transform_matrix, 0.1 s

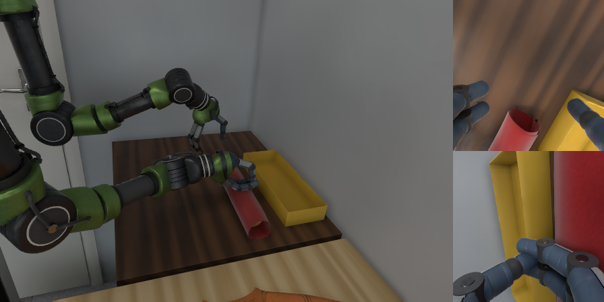R 631 32 878, 86 0 -52, -52 0 -86, 0, tips 0 2 139, 12 -3 142, -12 -3 143. L 552 223 912, 20 9 -98, 91 37 21, 79, tips 0 49 146, 12 -48 147, -12 -47 147. Base. Camera 303 -651 1379, 29 83 -48, 95 -29 7
right matrix: 0.004 -0.515 0.857 0.631 -1.000 -0.003 0.003 0.032 0.001 -0.857 -0.515 0.878; gripper: 0.000; thumb: 0.000 0.002 0.139; index: 0.012 -0.003 0.142; middle: -0.012 -0.003 0.143
left matrix: -0.377 0.905 0.196 0.552 0.926 0.368 0.085 0.223 0.005 0.214 -0.977 0.912; gripper: 0.079; thumb: 0.000 0.049 0.146; index: 0.012 -0.048 0.147; middle: -0.012 -0.047 0.147
base: 0.000 0.000 0.000

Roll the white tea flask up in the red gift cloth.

right matrix: 0.003 -0.444 0.896 0.660 -1.000 -0.001 0.003 0.031 0.000 -0.896 -0.444 0.880; thumb: 0.000 0.022 0.125; index: 0.012 -0.018 0.133; middle: -0.012 -0.019 0.132
left gripper: 0.080; middle: -0.012 -0.048 0.147
